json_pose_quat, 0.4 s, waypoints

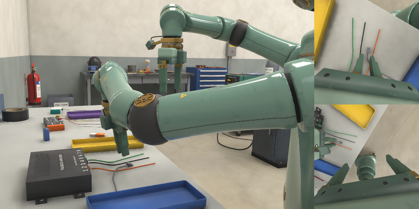R 509 -124 1082, 0 0 -100, 0 -100 0, 110. L 584 43 911, -9 -15 -98, -84 55 -1, 18. Camera 173 727 1179, 40 -90 -17, -91 -41 2
{"right": {"position": [0.509, -0.124, 1.082], "rotation": [0.000, 1.000, 0.000, -0.001], "gripper": 0.110}, "left": {"position": [0.584, 0.043, 0.911], "rotation": [0.077, 0.474, -0.876, 0.045], "gripper": 0.018}}

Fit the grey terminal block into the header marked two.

{"left": {"position": [0.578, 0.039, 0.874], "rotation": [0.077, 0.493, -0.866, 0.046]}}
